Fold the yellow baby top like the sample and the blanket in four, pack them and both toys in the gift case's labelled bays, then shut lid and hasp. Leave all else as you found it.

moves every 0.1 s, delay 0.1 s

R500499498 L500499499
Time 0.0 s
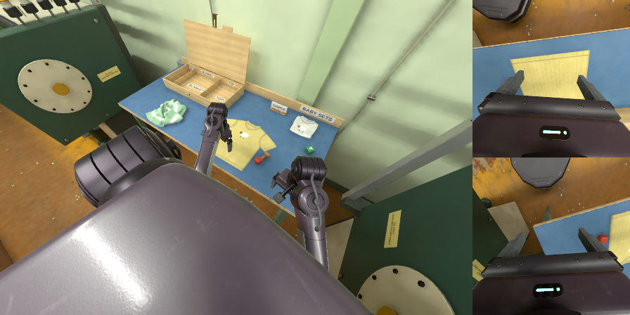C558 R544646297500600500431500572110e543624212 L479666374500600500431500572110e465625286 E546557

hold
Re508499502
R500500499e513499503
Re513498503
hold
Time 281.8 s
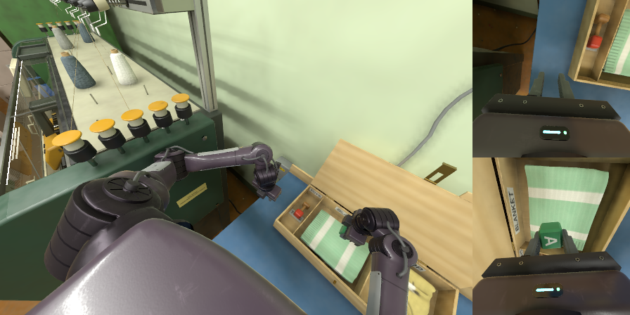C546 R615669288515598515430521432040e557627206 L546665332520597511565496424028e459598333 E546545

hold
hold
hold
hold
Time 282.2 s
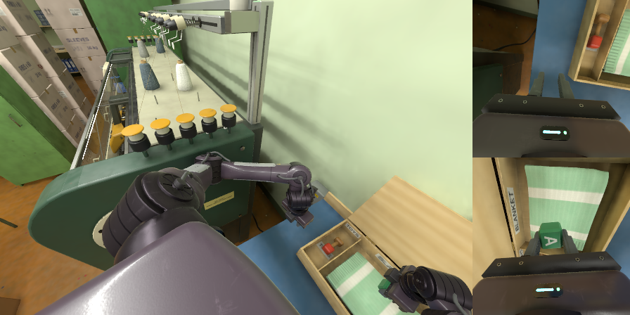C544 R622670270517598513421521443040e553628198 L560666324521597508553496416028e475599337 E554543

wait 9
L500499499
L503498495499500498500
L510496488499501496500e503509493
L516493480498502494500e505516488
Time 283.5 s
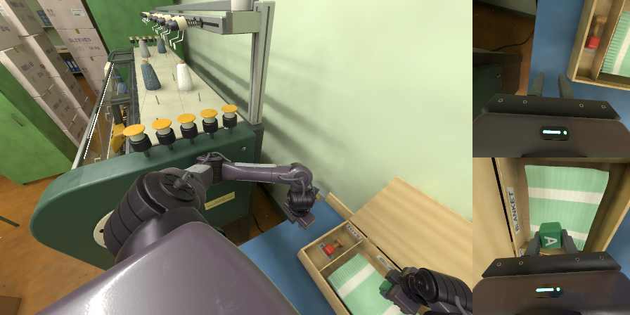C544 R622670269517598512421521443040e553628197 L563665321524597507553493415028e475601336 E554543

L522489473497502491500e505520483
L525485470496500489500e503524478
L526482470496498487500e502527473
L525479474495496487500e500530467
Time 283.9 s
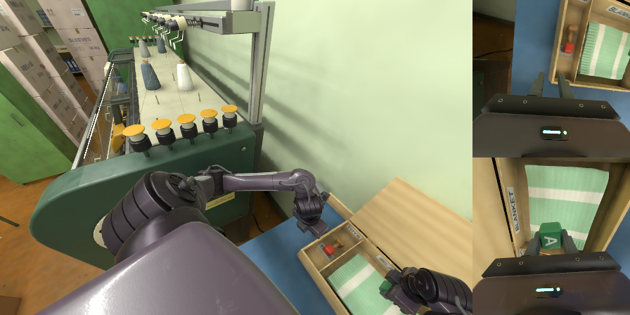C544 R622670269517598512420521443040e553628197 L574659309539592502550480416028e476611326 E554543

L521477481494492487500e498531461
L514479491494488488500e494530457
L505484501494485491500e491527453
L494490511494483494500e489523450
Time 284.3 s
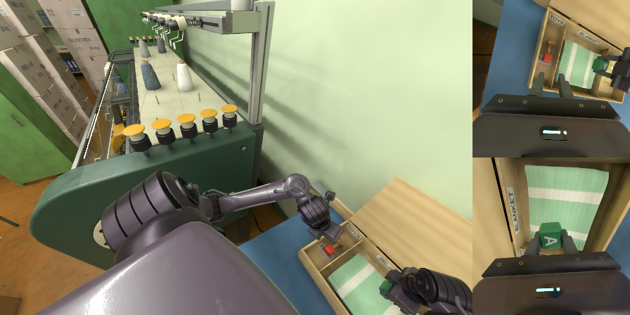C544 R622670269517598513421521443040e553628197 L580651306554584502559464428028e474624308 E554543

L483498520494481497500e487520449
L471507525495479500500e485515450
L462515526495479504500e484510453
L455519525495480507500e486505457
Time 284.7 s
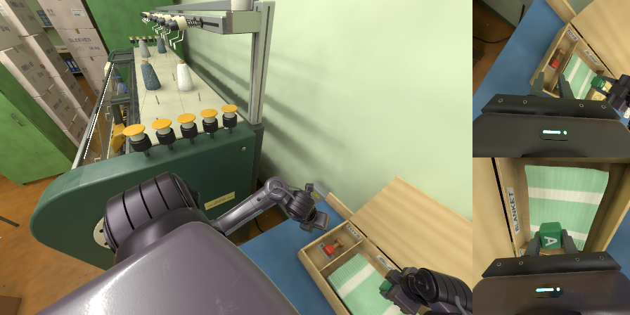C544 R622670270517598513421521443040e553628198 L569653316552585510577459452028e467631285 E554543

L452521521495481508500e487502462
L453521515496484508500e488500468
L459518510497488508500e491499475
L468513506498491506500e494498484
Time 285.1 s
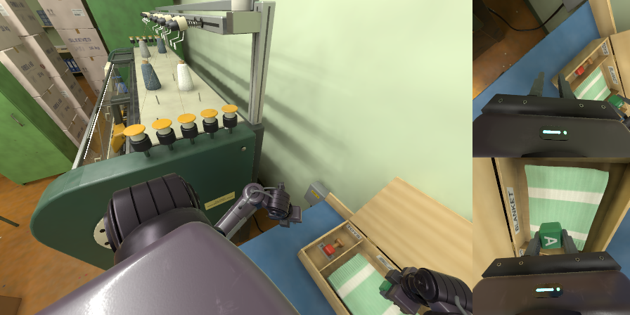C544 R622670270517598513421521443040e553628198 L549663323538591515591466476028e462631269 E554543

L481507502499495504500e497499492
L492502500500498502500e500500498
L498500500e501500502
Le501500502
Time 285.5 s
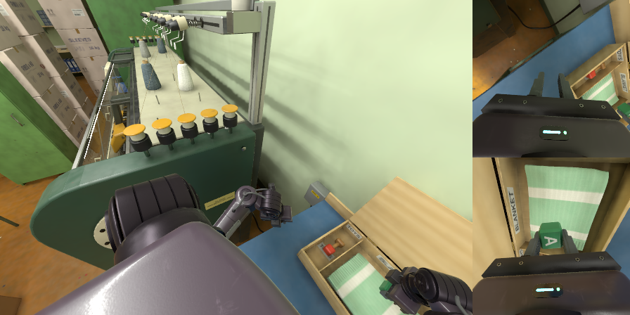C544 R622670270517598513420521443040e553628198 L544665324534593516593469480028e461630266 E554543

hold
E499500
E487503
E462509
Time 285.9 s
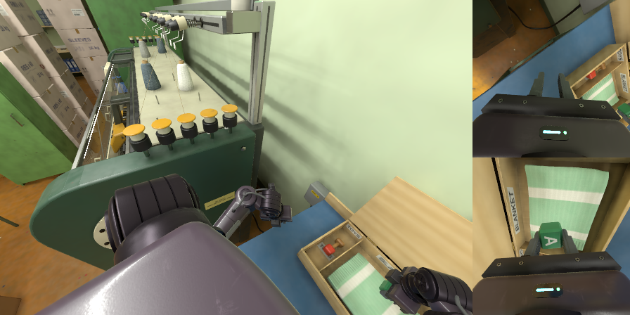C544 R622670271517598513421521442040e553628199 L542665325534593516593469481028e460630266 E554543

E430517
E398524
E374530
E362533
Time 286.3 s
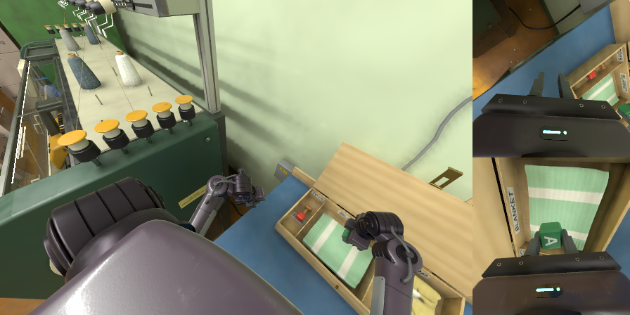C549 R597668315511598518448521417040e560626222 L503663335525593528594469518028e449628250 E532548

E363533
E378529
E405522
E440514
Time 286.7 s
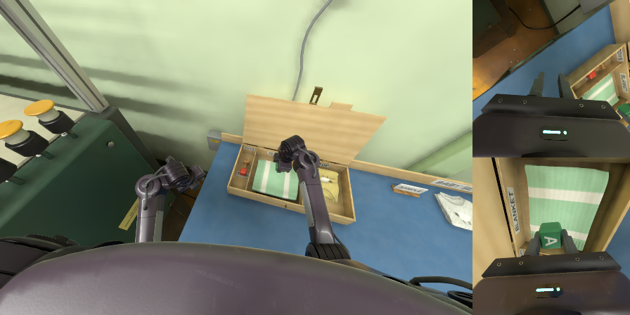C557 R537665355500598521499521402040e555623257 L447660323507593537571469564028e445626222 E500556

hold
hold
hold
hold
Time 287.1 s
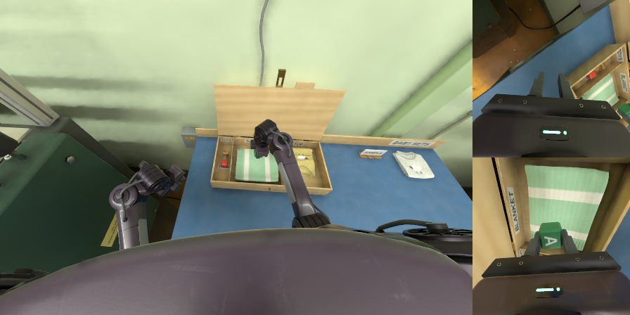C558 R524665359498598521510521403040e552623263 L438660318503593537564469571028e446625217 E494557

hold
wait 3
Re502497507
hold
Re502496511
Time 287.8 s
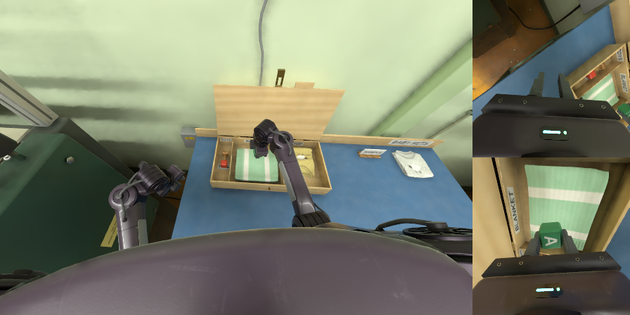C558 R524665359498598521510521403040e552622264 L437660318503593537563469571028e446625217 E494557

Re503495514
Re503495513
Re503495513
R499499499e504495514
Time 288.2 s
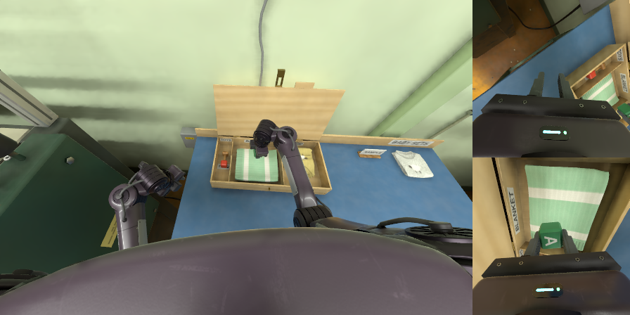C558 R524665359498598521510521403040e554620269 L437660318503593537564469571028e445625217 E494557

R491499495499501500500e499496509
R479499491498501500500e491498503
R469500487498502500500e487500500
R465501484498503500500
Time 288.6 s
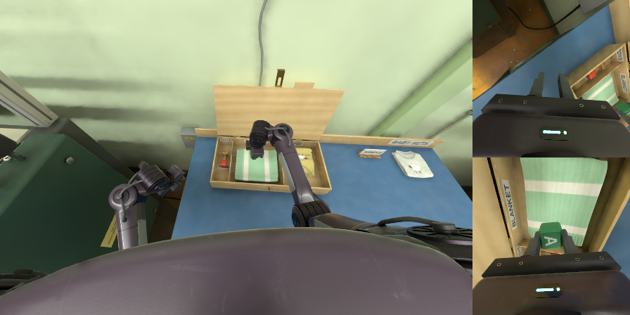C558 R516665356498598519508519402040e551620270 L437660318503593537564469571028e445625217 E494557

R463502483497503500500
R462503484497503500500
R463504484497503500500
R465505484496503500500
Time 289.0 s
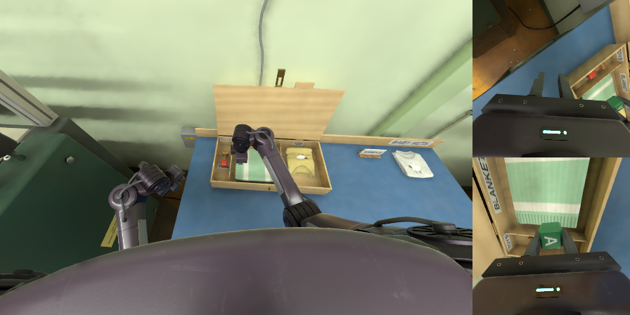C558 R499667349499599515503515401040e545619270 L438660318503593537564469571028e446625217 E494557

R467506485496503501500
R471508487497504500500
R476509489497504500500
R481509490497503500500
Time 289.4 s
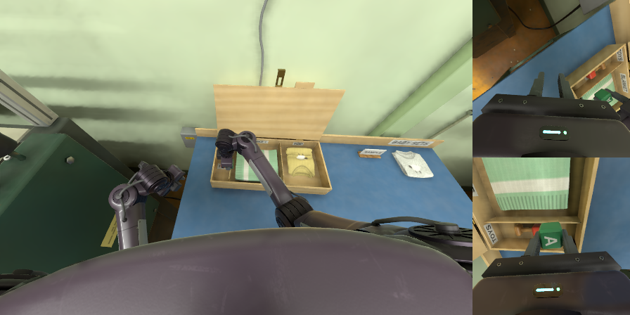C558 R486671343500600509497509400040e540618272 L438660318503593537563469571028e446625217 E494557

R485509492497503501500 L501499499
R489509494497503501500
R492509495498502500500
R495507496498502500500
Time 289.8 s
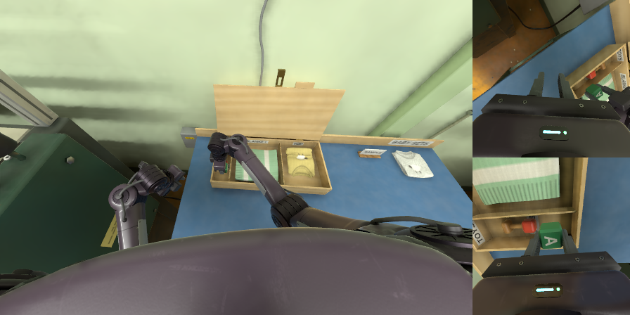C558 R481675341501600505493505400040e537616273 L438660318503593537564469571028e446625217 E494557

R498504498
hold
hold
hold
hold
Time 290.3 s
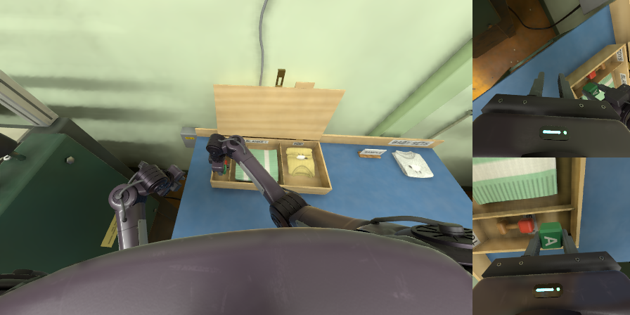C558 R480676341500600503492503400040e537616274 L438660318503593537563469571028e446625217 E494557

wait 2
R502499498
hold
R501499499
hold
R500500499
R500506499
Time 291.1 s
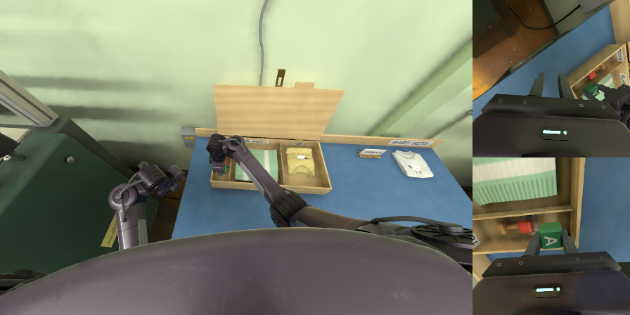C558 R480676340500600503492503400040e537616274 L438660318503593537563469571028e446625217 E494557

R500513500
R499519500
R498522499499500500500
R499521500
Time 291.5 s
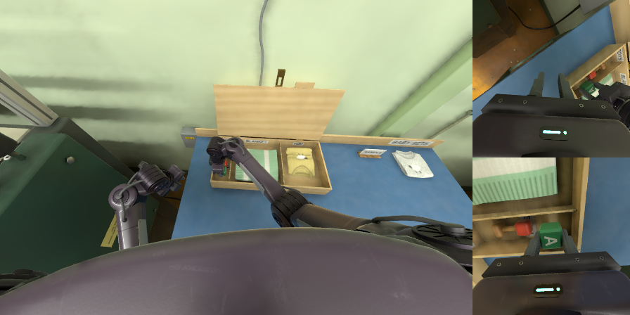C558 R479683341501600503492503400040e537614277 L438660318503593537563469571028e446625217 E494557

R499518500
R500511499500500501500
hold
hold
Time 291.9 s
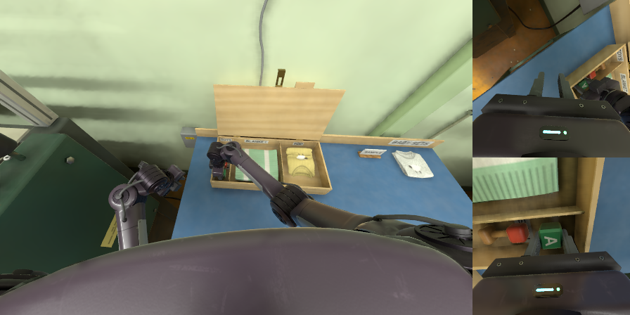C558 R479690341500600502492502400040e537613278 L438660318503593537563469571028e446625217 E494557

R501499499
hold
R501501499
R501502499
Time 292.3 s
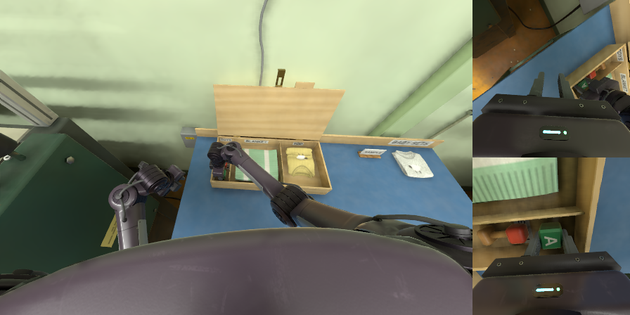C558 R479691341500600502492502400040e537613278 L438660318503593537564469571028e446625217 E494557

R501503499
R501503499
R501503499
R501503499
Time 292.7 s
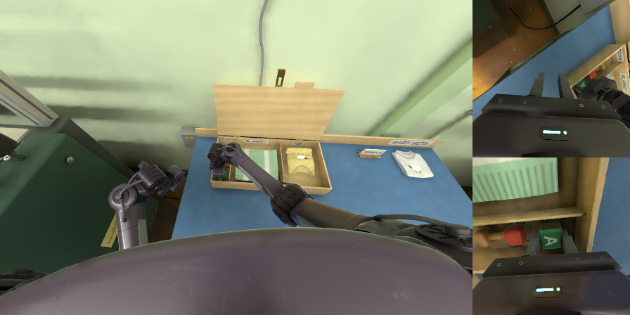C558 R479692341500600502492502400040e537613279 L438660318503593537563469571028e446625217 E494557

R501504499
R501504499
R501503499
R501499499
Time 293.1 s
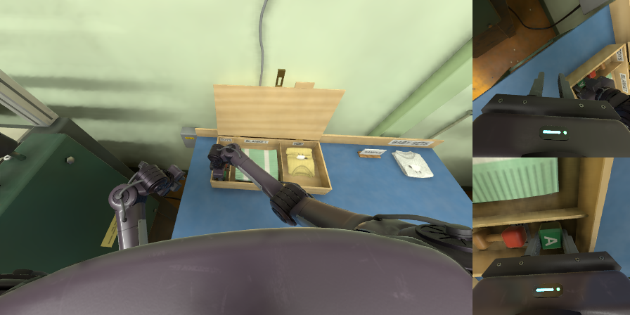C558 R478694341500600502492502400040e537613280 L438660318503593538563469571028e446625217 E494557

hold
hold
hold
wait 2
R500499499500500500515
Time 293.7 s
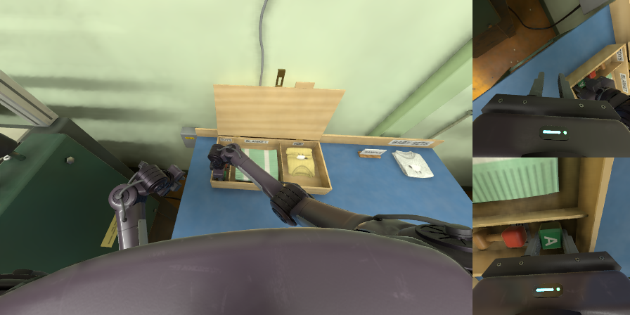C558 R479694341500600502492502400040e537613279 L438660318503593537564469571028e446625217 E494557

hold
hold
hold
hold
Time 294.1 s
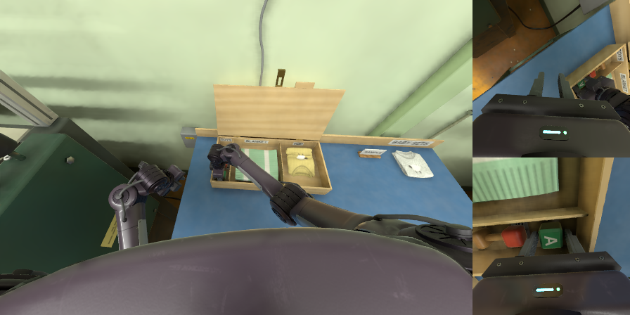C558 R478693341500600502492502400055e537613279 L438660318503593537563469571028e446625217 E494557

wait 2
Re499495507
hold
R501492499e501496507
R501481499
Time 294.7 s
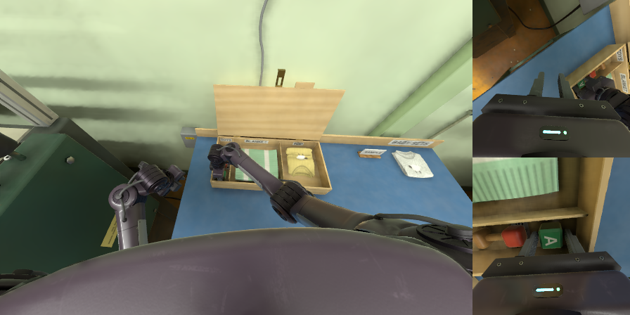C558 R478693340500600502492502400055e538612281 L438660318503593537563469571028e446625217 E494557

R502471500501500500500
R502466499502500500500
R501466499
R501470499501500499500
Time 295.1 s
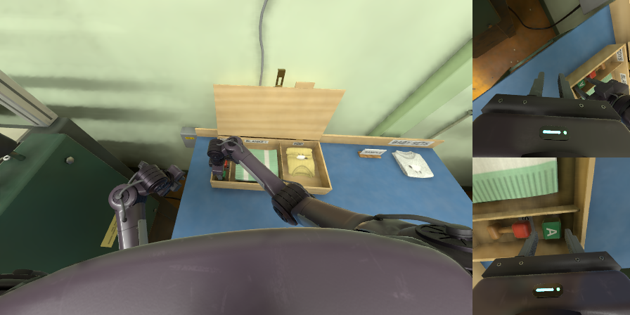C558 R479680341500600504492504400055e537614278 L438660318503593537564469571028e446625217 E494557

R502480500
R501492500
hold
hold
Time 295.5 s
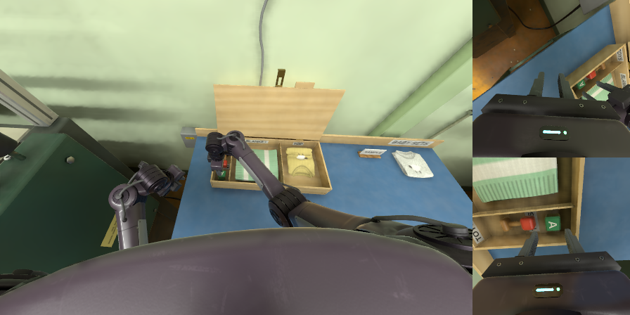C558 R479674341501600505492505400055e536614277 L438660318503593537563469571028e446625217 E494557

hold
hold
R505495501503501501500
R508492502506501501500
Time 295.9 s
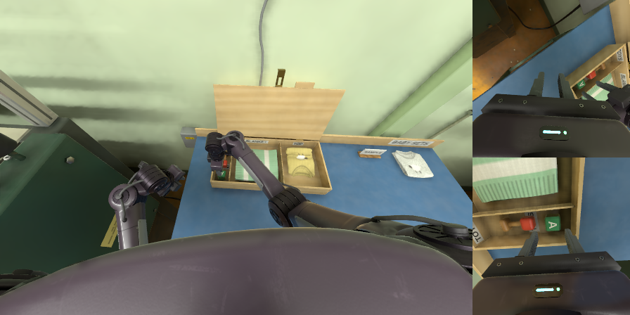C558 R480673341500600506491506401055e537614276 L438660318503593537563469571028e447625217 E494557

R511491502507500500500
R512490503507499499500
R513488504506499499500
R515487504506500500500
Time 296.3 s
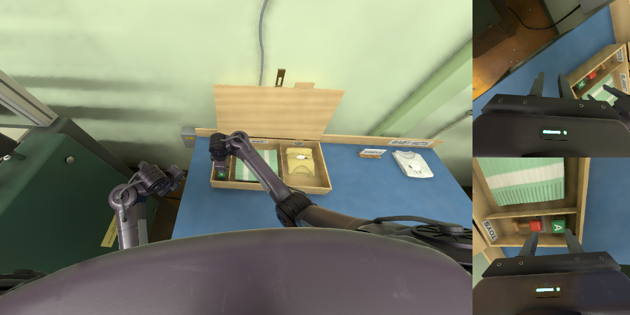C558 R484669343501599517492517402055e542617274 L438660318503593537564469571028e446625217 E494557

R518485505506500500500
R521483506506500499500
R523481506506500499500
R523481506506500500500
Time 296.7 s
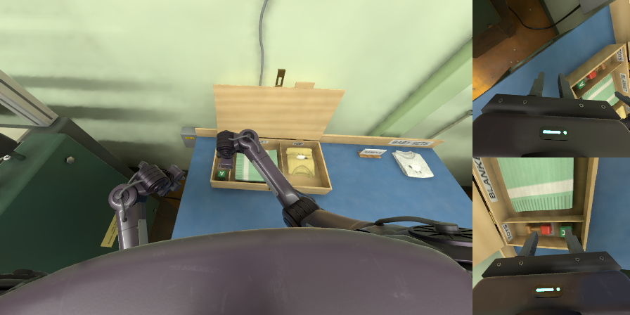C558 R493662346502597526492526404055e547619271 L438660318503593537564469571028e446625217 E494557

R515488503
Re503501497
R501498500
R510491503502500499500
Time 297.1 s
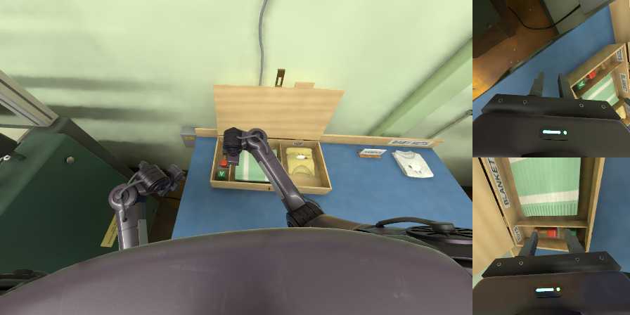C558 R497659347501596528492528404055e549620269 L438660318503593537563469571028e446625217 E494557

R523481506505500499503
R532475508506500500500e510505488
R535472509506500500500e509505488
R536471511507499499500e503503493
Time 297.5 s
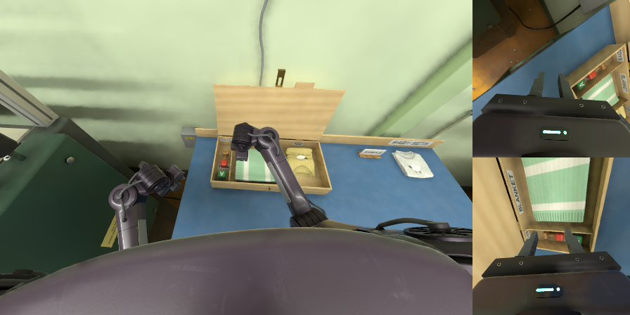C558 R509649351502593536493536407058e551622264 L438660318503593537564469571028e446625217 E494557

R537470512507500499500e499502497
R538470513506500500500e495500498
R538469514506500500500e492499501
R539468515506500499500e492498506
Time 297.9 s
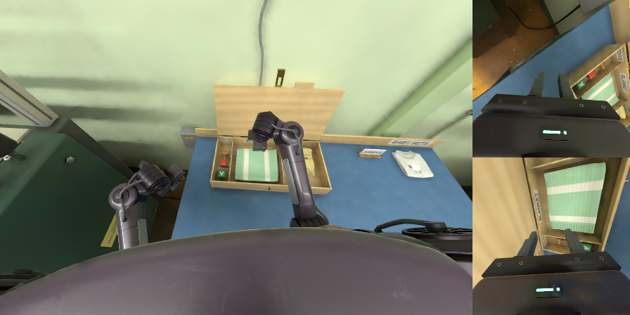C558 R525636357502589545493545411058e549623262 L438660318503593537563469571028e446625217 E494557

R539467515506500499500e491496510
R539467516506500499500e492494514
R538469517506500499500e494493517
R536470518506500499500e496492521
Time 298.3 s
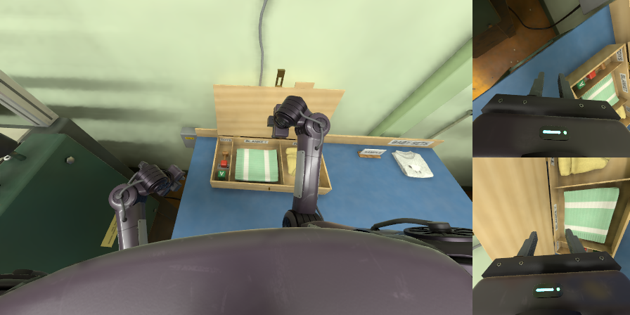C558 R542622365502585553494553415058e544621267 L437660318503593537563469571028e446625217 E494557

R535470519506500499503e498490523
R533471519e498487526
R530474518502501500500e499484529
R527476519e503483529
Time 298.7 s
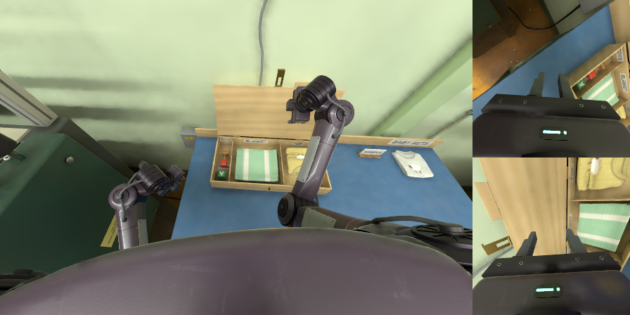C558 R556610374503582557494557418061e541615278 L437660318503593537564469571028e446625217 E494557

R525477519
R523479519
R520481518
R517483518
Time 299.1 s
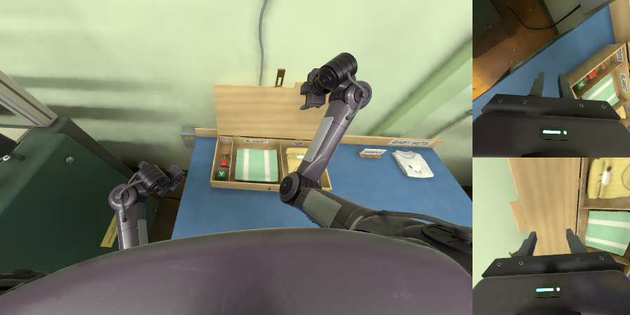C558 R567601383503582557494557418061e545607289 L437659318503593537564469571028e446625217 E494557

R514485518
R511487518
R509489517
R507491516
